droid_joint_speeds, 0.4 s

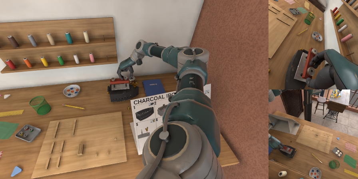R joints 53 83 -67 58 128 -58 -67, 464 -604 177, -1 0 -100, 89 45 -1, 34, tips 14 22 124, 24 71 125, 6 71 125, -10 40 66, -21 39 60. Torso joints 780. Base. Head -60 45. Camera 93 -78 705, 36 -61 -71, -86 -51 0

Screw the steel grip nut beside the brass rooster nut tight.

[0.37, -0.37, -0.15, -0.72, -0.04, -0.77, -0.90, 0.64, 0.000, 0.000, 0.000, 0.000, 0.000, 0.000, 0.000, 0.000, 0.000, 0.000, 0.000, 0.000, 0.000, 0.000, 0.000, -0.001, 0.000, 0.000, 0.000, 0.00, 0.00]
